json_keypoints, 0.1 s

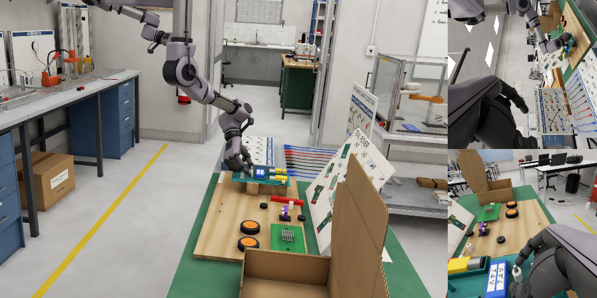R 221 -384 83, 32 -56 -76, -92 -39 -10, 14, tips 15 26 124, 22 67 126, 5 43 74, -11 40 65, -27 38 59. L 397 311 430, 75 -44 -50, 33 90 -30, 23, tips 15 -20 124, 23 -73 126, 5 -43 74, -11 -40 66, -27 -37 59. Base. Camera -695 -1337 597, 61 73 -31, 78 -62 6
{"right": {"points": [182.2, -316.9, 174.3, 236.4, -377.8, 84.5, 205.0, -391.1, 81.1], "thumb": [15.0, 25.8, 124.2], "index": [22.2, 67.1, 126.0], "middle": [5.0, 43.1, 73.6], "ring": [-11.4, 40.4, 65.1], "little": [-27.2, 38.1, 58.6]}, "left": {"points": [307.7, 363.7, 490.2, 404.1, 329.9, 423.8, 390.2, 291.8, 436.5], "thumb": [15.4, -20.5, 124.3], "index": [22.8, -72.7, 126.0], "middle": [5.0, -43.3, 74.3], "ring": [-11.3, -39.9, 65.6], "little": [-27.0, -37.4, 59.3]}, "base": [0.0, 0.0, 0.000]}

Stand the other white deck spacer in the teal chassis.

{"right": {"points": [182.0, -317.0, 175.2, 236.3, -377.9, 85.6, 205.1, -391.0, 82.1], "thumb": [15.0, 25.5, 124.3], "index": [21.8, 67.0, 126.0], "middle": [5.0, 43.1, 73.9], "ring": [-11.5, 40.1, 65.8], "little": [-27.5, 38.3, 58.7]}, "left": {"points": [307.7, 363.7, 490.2, 404.1, 329.8, 423.8, 390.2, 291.9, 436.5], "thumb": [15.2, -20.2, 124.3], "index": [23.4, -72.5, 126.0], "middle": [5.0, -43.3, 74.4], "ring": [-11.4, -40.2, 65.3], "little": [-27.0, -37.4, 59.4]}}
